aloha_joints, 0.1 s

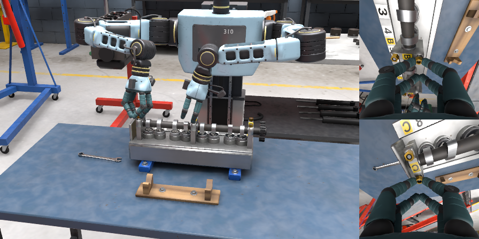R joints 101 75 -103 140 73 -84 -6, 387 -251 991, 27 -9 -96, 30 95 0, 8, tips 18 -11 131, 19 13 130, -19 7 128, -19 -5 128. L joints 96 18 -98 109 -87 66 93, 372 -70 991, 1 -28 -96, 100 6 -1, 8, tips 18 11 130, 19 -13 131, -19 -5 128, -19 7 128. Torso joints 723. Base. Camera 1542 127 1516, -89 -17 -41, -19 98 -1
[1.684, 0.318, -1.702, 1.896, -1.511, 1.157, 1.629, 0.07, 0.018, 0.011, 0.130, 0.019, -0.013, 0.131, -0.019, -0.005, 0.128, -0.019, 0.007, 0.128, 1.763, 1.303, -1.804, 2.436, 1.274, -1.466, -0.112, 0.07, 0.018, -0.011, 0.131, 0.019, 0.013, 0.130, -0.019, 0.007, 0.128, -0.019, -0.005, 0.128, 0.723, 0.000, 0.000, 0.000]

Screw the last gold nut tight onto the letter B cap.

[1.617, 0.294, -1.639, 1.778, -1.351, 1.265, 0.894, 0.00, 0.018, 0.004, 0.128, 0.019, 0.001, 0.125, -0.019, 0.001, 0.125, -0.019, 0.000, 0.125, 1.785, 1.158, -1.816, 2.360, 1.351, -1.646, 0.581, 0.00, 0.019, -0.003, 0.127, 0.019, 0.000, 0.124, -0.019, 0.001, 0.125, -0.019, 0.001, 0.125, 0.721, 0.000, 0.000, 0.000]
